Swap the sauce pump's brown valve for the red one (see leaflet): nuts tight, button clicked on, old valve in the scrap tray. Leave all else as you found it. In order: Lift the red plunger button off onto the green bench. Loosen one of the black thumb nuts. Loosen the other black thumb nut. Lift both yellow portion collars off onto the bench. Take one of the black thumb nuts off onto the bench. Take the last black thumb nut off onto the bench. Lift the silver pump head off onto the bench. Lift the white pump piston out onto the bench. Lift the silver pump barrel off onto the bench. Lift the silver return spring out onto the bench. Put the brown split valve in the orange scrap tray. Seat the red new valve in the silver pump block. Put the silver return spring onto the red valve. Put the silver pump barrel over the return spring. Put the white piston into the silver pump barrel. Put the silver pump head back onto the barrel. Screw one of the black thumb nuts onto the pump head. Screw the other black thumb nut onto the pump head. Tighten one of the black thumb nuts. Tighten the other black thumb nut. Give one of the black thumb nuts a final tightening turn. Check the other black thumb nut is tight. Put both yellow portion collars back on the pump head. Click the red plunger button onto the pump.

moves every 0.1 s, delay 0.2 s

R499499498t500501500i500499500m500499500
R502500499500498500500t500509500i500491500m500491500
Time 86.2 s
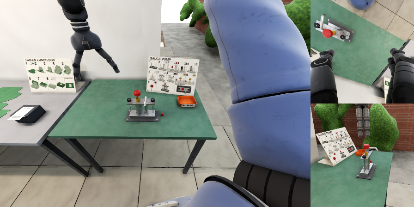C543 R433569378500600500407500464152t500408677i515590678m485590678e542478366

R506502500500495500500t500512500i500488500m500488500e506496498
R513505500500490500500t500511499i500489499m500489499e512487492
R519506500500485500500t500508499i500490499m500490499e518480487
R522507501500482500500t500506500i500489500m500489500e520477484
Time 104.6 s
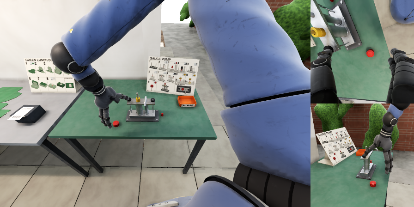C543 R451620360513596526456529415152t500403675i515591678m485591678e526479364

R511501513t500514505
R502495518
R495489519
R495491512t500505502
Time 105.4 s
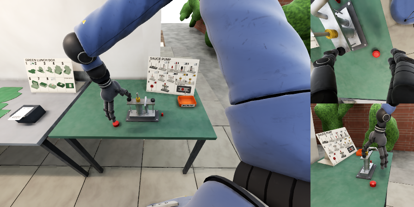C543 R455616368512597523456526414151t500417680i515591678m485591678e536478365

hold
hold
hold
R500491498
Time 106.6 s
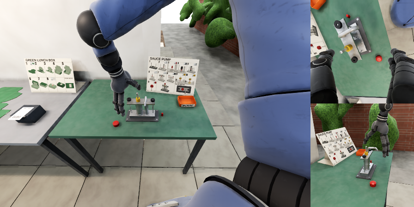C543 R472603368511597523456525414152t500408676i515591678m485591678e555470362

R537518498
R525524499
R513525499
R504516498
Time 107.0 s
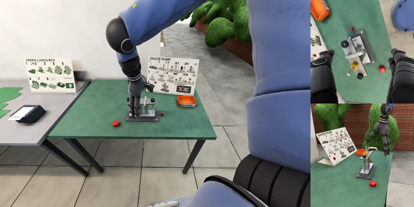C543 R489609368511597523456525414152t500408676i515591678m485591678e572473363

R500506498
R500500498501500500500
R500499499
hold
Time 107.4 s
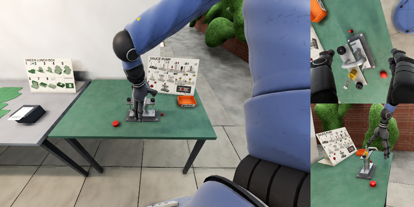C543 R492616368512597523456526414152t500408676i515591678m485591678e572478366

hold
hold
hold
R491509495e488504505
R483517492
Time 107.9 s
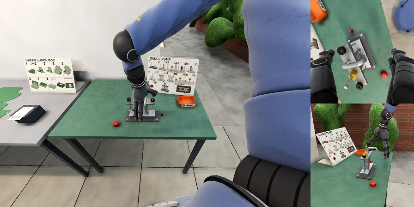C543 R492616368512597523456526414152t500408676i515591678m485591678e572478366

R483513489
R488505485
R498502483t500507503
R507501483t500510505
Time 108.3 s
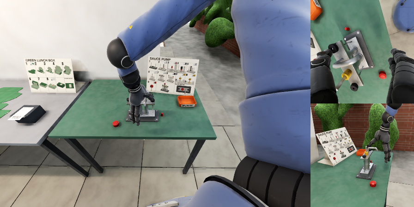C543 R487621365513596524455527415152t500402673i515591678m485591678e563479368

R515501488t500512506
R518500496t500513506e525504501
R516501505t500513506e527505501
R510502512t500513505
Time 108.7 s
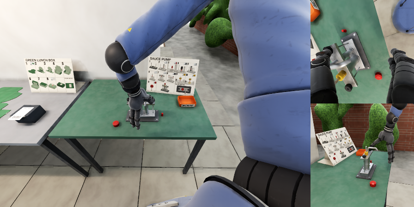C543 R489621360512596525456528415152t500402674i515591678m485591678e563479368

R502503515t500512505
R493504515
R486504509t500510504
R482504501
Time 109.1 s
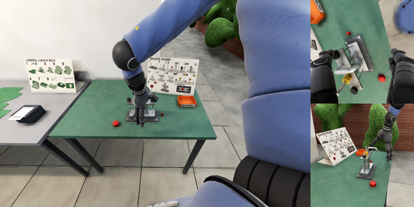C543 R493620365513596526456529415152t500408676i515591678m485591678e567478368

R484503492
R489503485t500512505
R498503482e507503502
R506502482t500514506
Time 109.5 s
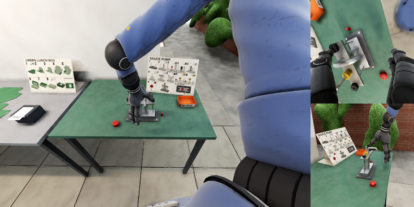C543 R487620366514595526455530416152t500406676i515591678m485591678e561479368

R513502487t500516506
R518502495t500516506
R516503505t500516505
R511504513t500513505
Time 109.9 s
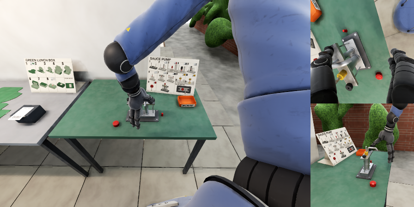C543 R489620360513596526456529415152t500406676i515591678m485591678e562477367

R501505516
R492506516t500508503e513512506
R485505510t500508503
R482504501
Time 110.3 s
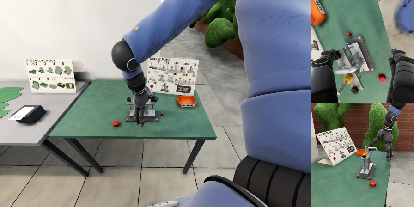C543 R493620365513595527456530416152t500411678i515591678m485591678e566479369

R484504491
R489504484
R498503481
R506502482
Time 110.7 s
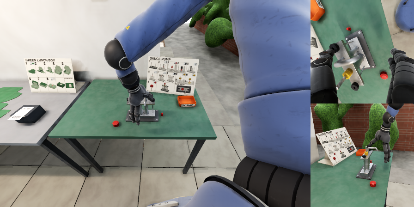C543 R487620366514595527455530416152t500407676i515591678m485591678e561478368

R514502488t500515505e524505503
R518503496t500515505e530506503
R516503505t500514505
R510503513
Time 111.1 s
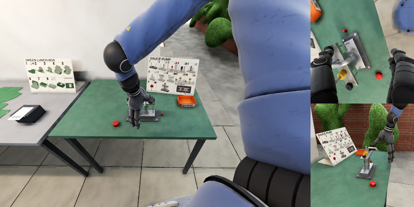C543 R489620360513596526456529415152t500407676i515591678m485591678e562477367

R502505517t500506503
R493506518t500502501
R484507513t500500501
R481506503t500503501
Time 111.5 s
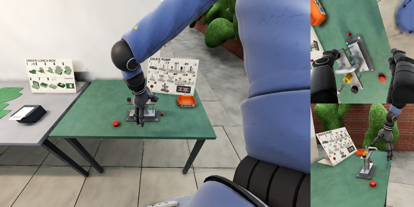C543 R493619364514595528455531416152t500416680i515591678m485591678e566478368

R484504492e499506504
R489503484
R498502481
R507502482t500512505
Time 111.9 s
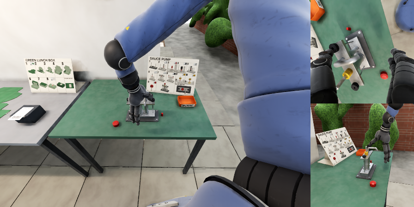C543 R487620366514595527455530416152t500405675i515591678m485591678e561478368

R514502488t500513505
R518502496t500514506
R516502505t500514506
R511503512t500513505e528510504
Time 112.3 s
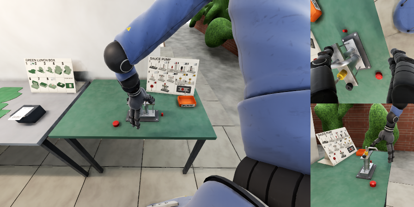C543 R489620360513596526456529415152t500405675i515591678m485591678e562478368

R502504515e520510505
R493505516t500510504e513512507
R485505510e504511507
R481505501
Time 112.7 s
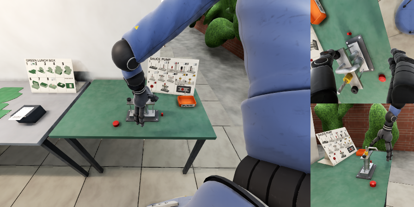C543 R493620365513595527456530415152t500410677i515591678m485591678e567478368

R484504491t500511504
R489503484
R498503481
R507503482t500515505
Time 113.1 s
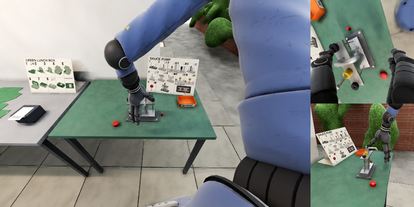C543 R487620366514595527455530416152t500406676i515591678m485591678e561478368

R514502488t500516506
R518503495e530507503
R516504505t500513505e531508503
R511504514t500509503e531513506
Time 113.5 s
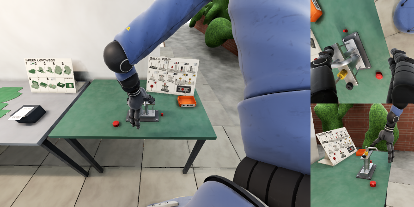C543 R489620360513596527456530415152t500408677i515591678m485591678e562478368

R502505518t500506502e525515508
R493507519t500501500e517515508
R484508514t500498499
R481506503t500501500
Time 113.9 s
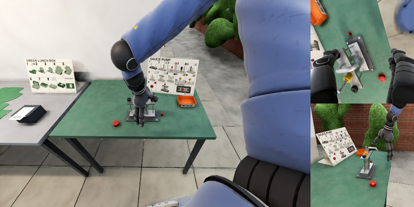C543 R493619364514595528455531416150t500419680i515591678m485591678e566477368

R484504491t500504502
R490503484
R498502481
R506501482t500512505
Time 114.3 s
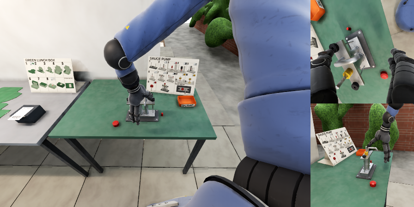C543 R487620366514595527455530416152t500405675i515591678m485591678e561478368

R514501488t500514506
R518502496t500515506e528505502
R516503505t500515506
R511502512t500514506
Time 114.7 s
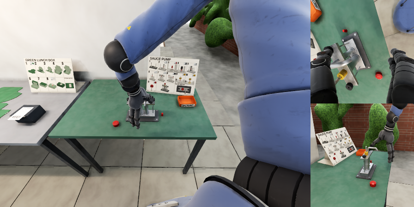C543 R489620360513596526456529415152t500404674i515591678m485591678e563478368

R502494517t500511505
R495489519
R495491512t500504502
Rt500499500
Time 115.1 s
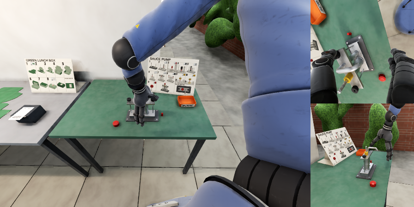C543 R493618365513596526456529415152t500414679i515591678m485591678e569478368

Rt500496498
R499498498t500494497
Rt500493496
Rt500494497
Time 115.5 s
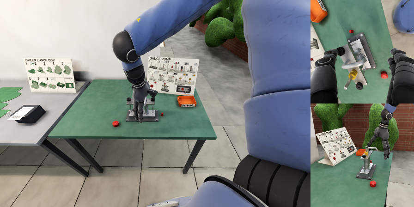C543 R492616368512596523456526414152t500416680i515591678m485591678e572478367

hold
hold
Rt500499500
hold
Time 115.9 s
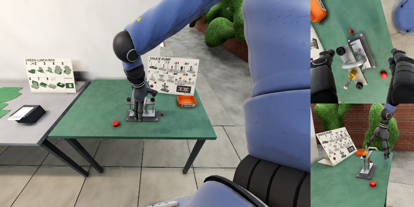C543 R492616368512597523456526414152t500408676i515591678m485591678e572478367

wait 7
R500495499t500509500i500491500m500491500
R500491499t500512500i500487500m500487500
R499484498t500511500i500488500m500488500e506492493
R499477499t500509500i500489500m500489500e508488490
R498473500499499500500t500507500i500488500m500489500e511489490
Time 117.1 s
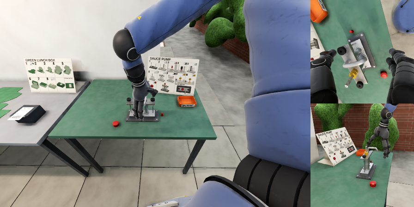C543 R492614368512597523456526414144t500416677i515582678m485582678e573477366

R496473502498497500500t500506500i500488500m500489500e513491491
R493479506497494500500t500506500i500488500m500489500
R491486509496492501500t500507500i500488500m500489500
R490493511495491501500t500508499i500488500m500488500
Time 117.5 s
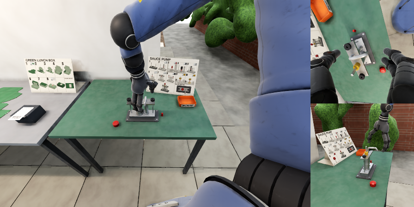C543 R491604369511597522458525413119t500426677i515568678m485568678e577472361

R489497512495491501500t500508499i500488500m500488500
R488500511495491502500t500509500i500488497m500488499
R488501511495490502500t500509500i500488492m500488493
R489504511495490502500t500510500i500487485m500488487e502510507
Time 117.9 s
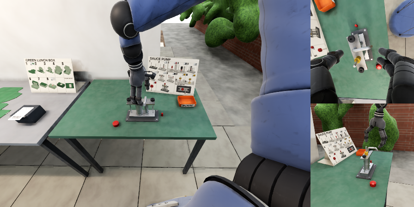C543 R487600374507598516469518406095t500436677i515553678m485554678e580473362

R490506511495490501500t500510500i500488486m500488484
R489509511495490502500t500511496i500489491m500489489
R489512511495491502500t500512489i500497496m500496494
R490518510495492501500t500512485i500498499m500497499
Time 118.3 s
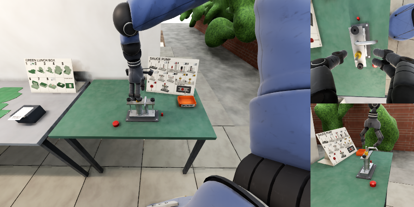C543 R482603379503600508484509402066t500447677i515535664m485537666e580477365

R490522509496492501500t500512486i500498499m500497499
R494523506498495501500t500509492m500497500e496516511
R497521502500498501500t500504500i500497499m500498499e498513508
R499516499t500504503i500492497m500492497e499511507
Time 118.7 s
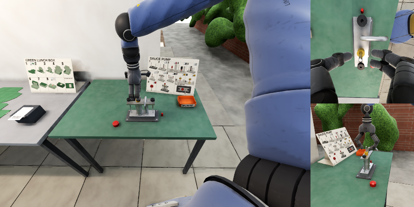C543 R477611384501600500498500400045t500464662i515531660m485531660e577484370

R499510498t500498500i500499500m500499500e500508505
R499505498t500501498m500501501
R499503498t500501498
Ri500502501
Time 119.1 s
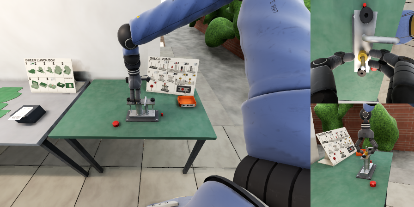C543 R477619384500600500500500400034t500469661i515525658m485525658e576488372

R500499499
hold
hold
Rt500505500i500496500m500496500
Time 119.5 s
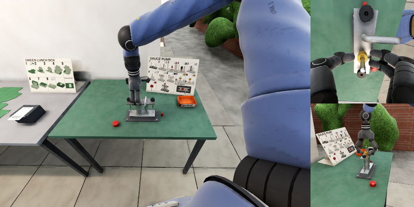C543 R477620384500600500500500400036t500470659i515528660m485528660e576488373

Rt500513500i500488500m500488500
Ri500488500
Rt500500499i500499499m500500499
Rt500501497i500498498m500499498
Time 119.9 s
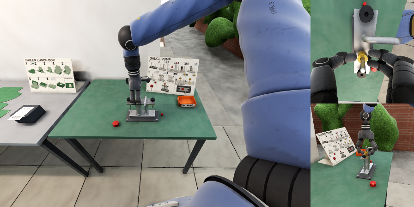C543 R477620384500600500499500400021t500478659i515521660m485521660e576488373

Rt500506495i500495496m500495497
R499498499t500510495i500492497m500491497
R499490498i500493497
R499480498t500509496i500491497m500492497
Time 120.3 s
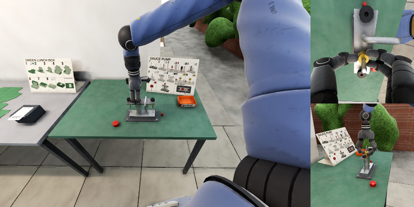C543 R477619384500600500499500400016t500481656i515519659m485518658e576488373

R500468498t500510496
R500461499m500492497e507482487
R500459500i500491496m500491496e506480486
R501464504t500511494i500490495m500490495e506485489
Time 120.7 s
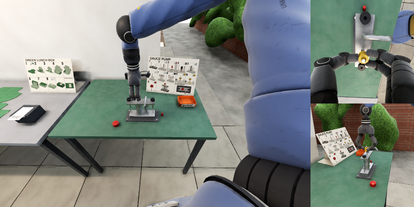C543 R477609384500600500500500400015t500481657i515518659m485518659e578485370

R506481516e506495496
R512502528e507506503
R515519535e506515509
R515528536500500500500e504520512
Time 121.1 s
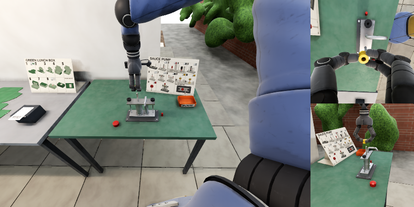C543 R479598390500600500500500400015t500481657i515518660m485518659e581478366

R514532533e503522514
R513535531e506533519
R512537529e508541521
R513540528
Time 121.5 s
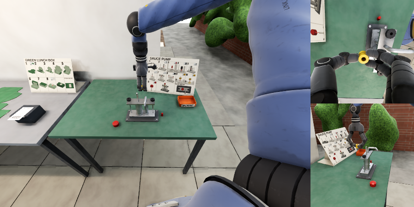C543 R486611406500600499500499400015t500481657i515518660m485518659e582485370

R511542526
R509543522e505542518
R508545518e505545518
R507547515e501537514
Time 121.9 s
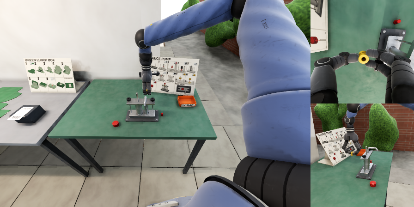C543 R491630418500600499500499400015t500481657i515518660m485518659e584500377

R503542508e497528510
R500535502e500529509
R499522499e503529508
R500509499e504521505
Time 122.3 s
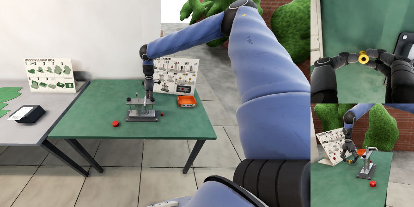C543 R494650424500600499500499400015t500481658i515518660m485518659e584516383

R500502498
hold
hold
R499500499
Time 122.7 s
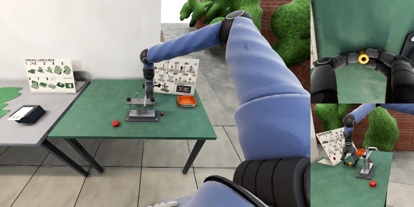C543 R494654424500600500500500400015t500481657i515518660m485518659e585524385

Rt500508496i500492496m500492496
Rt500503499i500497499m500497499
Rt500499500i500501500m500501500
Rt500498500i500502500m500502500
Rt500496500i500504500m500504500
Rt500496500i500505500m500505500
Rt500491500i500509500m500509500
